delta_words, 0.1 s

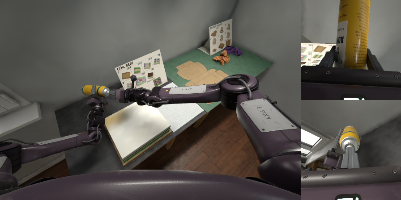R -215 505 420, -85 34 41, 52 67 53, 0. L -310 540 469, -16 -7 98, -42 -90 -14, 65. Base. Head 0 54. Camera 816, 0 81 59, 100 0 0

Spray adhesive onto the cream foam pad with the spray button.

R right 29 down 2 away 25 tipaway 0 open 1 L right 44 up 4 away 20 cw 1 close 10 B500500500
